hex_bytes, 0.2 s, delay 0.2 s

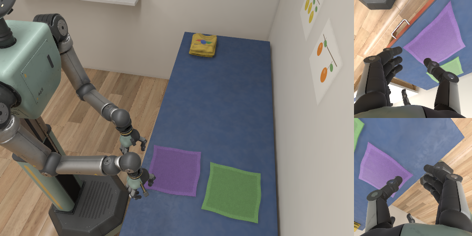R -141 1089 514, 10 99 4, -84 11 -53, 47, tips 0 -33 145, 23 31 147, 0 31 147, -23 32 147. L -188 1084 695, 18 98 -9, 84 -11 54, 47, tips 0 33 145, 23 -31 147, 0 -32 147, -23 -31 147. Base. Camera 2071, 0 77 64, 100 0 0

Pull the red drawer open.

79684F8267FF820663A0B80080080080080080080080080080080080082C8DA7F37F88316869F1800800800800800800800800800800800800800800800
